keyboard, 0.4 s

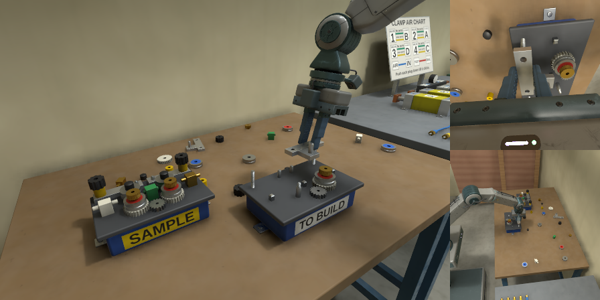R 179 234 530, -21 97 -12, 50 0 -87, 23. Base. Camera 359, -2 42 91, 100 5 0

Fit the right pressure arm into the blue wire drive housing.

> d1 f21 x23
